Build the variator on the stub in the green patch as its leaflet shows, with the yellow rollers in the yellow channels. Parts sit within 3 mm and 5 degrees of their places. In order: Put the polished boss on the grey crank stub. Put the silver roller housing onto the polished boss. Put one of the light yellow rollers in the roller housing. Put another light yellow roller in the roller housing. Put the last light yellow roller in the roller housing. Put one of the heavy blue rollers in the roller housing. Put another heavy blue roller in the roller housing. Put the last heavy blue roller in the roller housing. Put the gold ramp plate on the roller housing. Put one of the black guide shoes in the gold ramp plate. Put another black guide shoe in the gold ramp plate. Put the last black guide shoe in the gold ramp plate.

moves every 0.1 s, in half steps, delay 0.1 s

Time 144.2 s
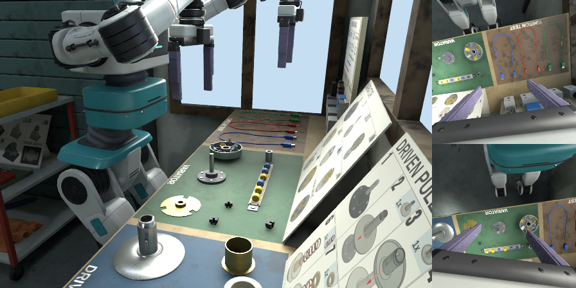C519 R488545481500600500553500585128e465504415 L558532536500600500531500595128e518476599

R514512505500502500460e501492502 L498500515
R532526510500504500460e504484507 L496502532
R552538518500508500460e510478514 L493502551
R568548522500516500500e523490523 L490502567
R574554524501526498460 L488502580
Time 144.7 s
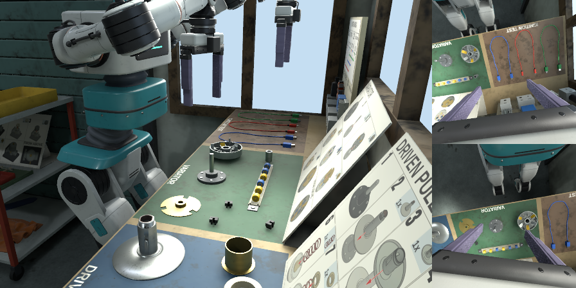C519 R496551484499600500557501582107e466501417 L556532544500600500531500595128e516477605

R577558526501532498460 L487504586
R576558524501536498464 L488502582
R574556524499540498500 L489502571
R572556523499542498500 L491502552
R574556524501540498500 L494502534
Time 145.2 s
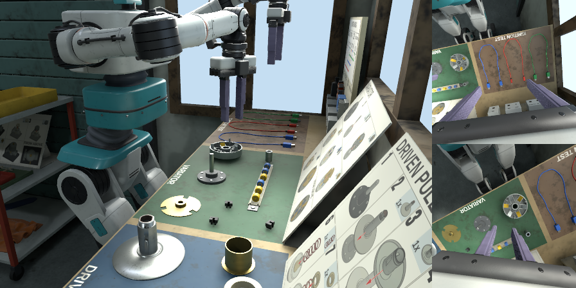C519 R516567491499600499580501560042e475506427 L553533565500600500531500595128e510481624

R576558524501538498500 L498500517
R577558526499534498500 L500500506
R574556524499528498500
R570554523501520498500
R556542518501512496500
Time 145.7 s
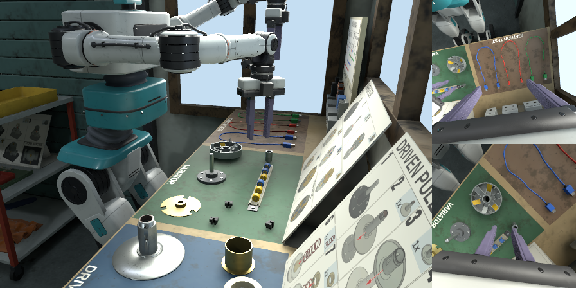C519 R536582497499600499595501533042e484513441 L553533569500600500531500595128e509482627

R538530513
R520514507501502498500
hold
hold
R500500500
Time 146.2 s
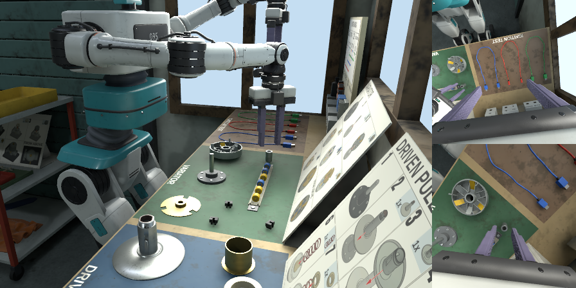C519 R543587499500600500596500529042e487517449 L553533568500600500531500595128e509482627

R500502500500502500500
R500504500500510500500
R501508502500520500500
R501510502500528500500
R500514500500528500500
